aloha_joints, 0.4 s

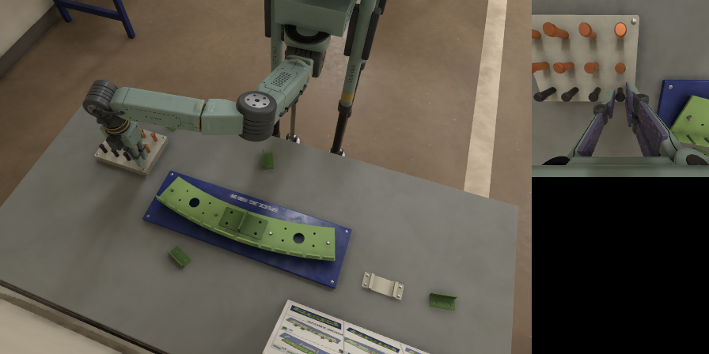R joints -2 107 88 79 74 95 101, 675 -365 924, -1 0 -100, 0 100 0, 17. Torso joints 602. Base. Camera 1084 222 1823, -45 -20 -87, -36 93 -3
[-0.039, 1.865, 1.528, 1.386, 1.283, 1.664, 1.771, 0.14, 0.602, 0.000, 0.000, 0.000]

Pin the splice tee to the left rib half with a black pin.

[-0.039, 1.865, 1.528, 1.386, 1.283, 1.665, 1.771, 0.07, 0.602, 0.000, 0.000, 0.000]
